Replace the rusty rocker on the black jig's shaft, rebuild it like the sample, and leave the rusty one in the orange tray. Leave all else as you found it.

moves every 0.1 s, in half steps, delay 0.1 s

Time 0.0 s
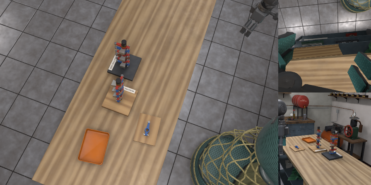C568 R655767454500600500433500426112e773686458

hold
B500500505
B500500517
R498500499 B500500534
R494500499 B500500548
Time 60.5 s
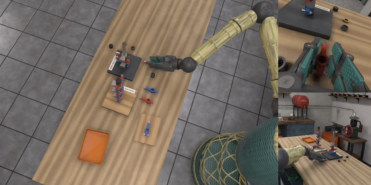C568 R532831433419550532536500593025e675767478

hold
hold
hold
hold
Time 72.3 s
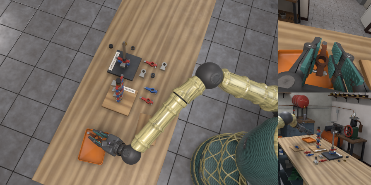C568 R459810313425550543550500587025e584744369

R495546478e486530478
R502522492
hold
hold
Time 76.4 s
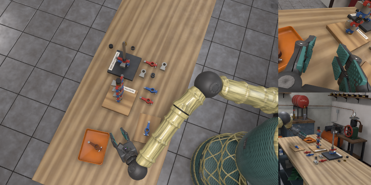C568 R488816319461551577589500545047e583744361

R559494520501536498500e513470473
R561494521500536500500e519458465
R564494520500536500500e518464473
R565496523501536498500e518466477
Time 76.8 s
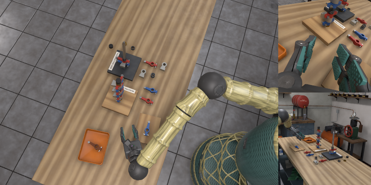C568 R501815324483550585598500520047e586738357

R568502524501536498500e517468484
R573508524500536500500e519466485
R574518525498534499500e514476498
R561530521498530499500
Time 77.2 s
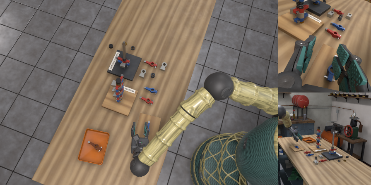C568 R515815329505550587600500494047e590730353

R536538513500520500500
R515532505501512498500
R505514498
hold
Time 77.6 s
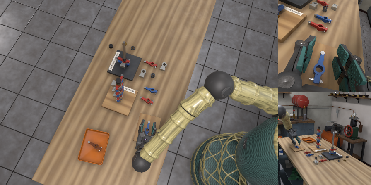C568 R524822332519550585598500479047e589731354

hold
hold
R499516493
R500530487500502500500
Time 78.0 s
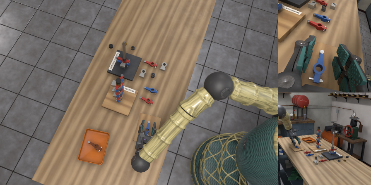C568 R524822332519550585597500478047e589732354

R499534488e487524496
R499528497
R501514503
hold
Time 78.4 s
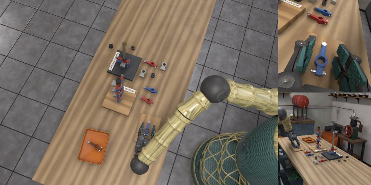C568 R524828330520549585597500477047e586736352

hold
hold
R500500500497500501460
R500500500497500501460
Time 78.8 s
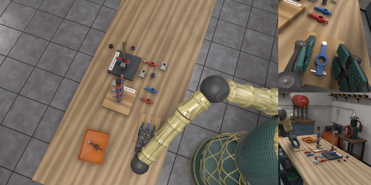C568 R524829330520550584597500477047e586736352

R500500500500500500460
R500500500500500500469
R500496500500500500500
R497480505500498500500
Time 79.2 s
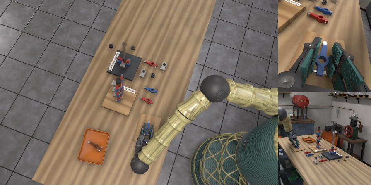C568 R524829330520550584597500477026e586736353

R496458513500492500500
R489440537500484500500e525456530
R483430558500478500500e534448548
R477430575500474500500e549430537
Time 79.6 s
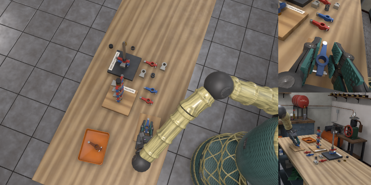C568 R523821334515550585599500483025e590730356

R473432578500470500500e557422525
R474434576502466501500
R475442579502464501500
R474446581500462500500e553452573
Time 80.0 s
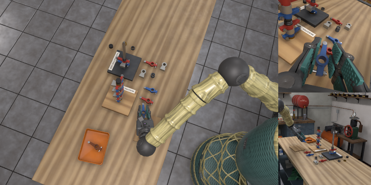C568 R517806351495550586600500505025e601715365

R474448576500464500500e553460579
R475450574500464500500e553466577
R474454572500464500500e558470577
R476456573500464500500e558476582
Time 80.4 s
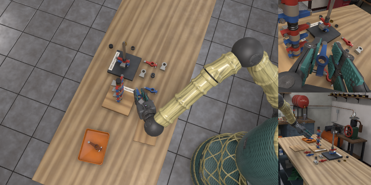C568 R511795368472550582594500533025e613706381

R476454573500464500500e559480584
R476456573500464500500e562486588
R476456573499464502500e563494589
R477456575500464500500e565500590
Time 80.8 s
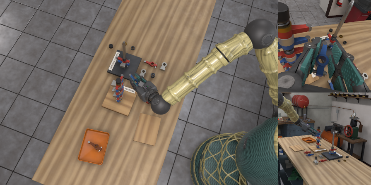C568 R505785385451550571582500557025e626701399

R475454579500464500500e564506592
R473452583499464502500e564514592
R472452584499464502500e563522591
R473452587500464500500e557528584
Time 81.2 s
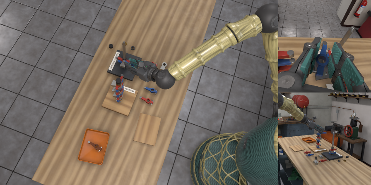C568 R499775402433550555563500577025e640703419

R471452591500466500500e550532576
R472458589499472502500e539534566
R473466583501478503500e527532553
R480484559502484501500
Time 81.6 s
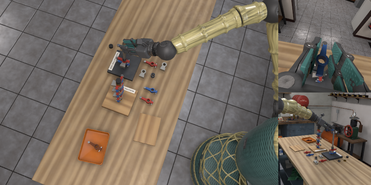C568 R493765421422551536542500591025e650709435

R488500534500492500500
R496502513
hold
hold
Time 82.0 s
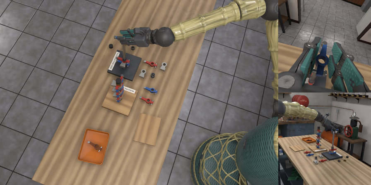C568 R490763430419550531535500594025e652713440

hold
R498500499
hold
R499498497500498500500
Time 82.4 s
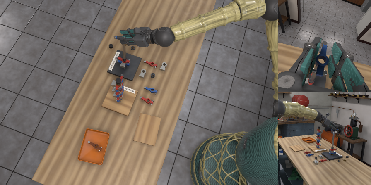C568 R490763430419550531536500593025e652713440

R500498496
hold
hold
hold
R501512498500502500500
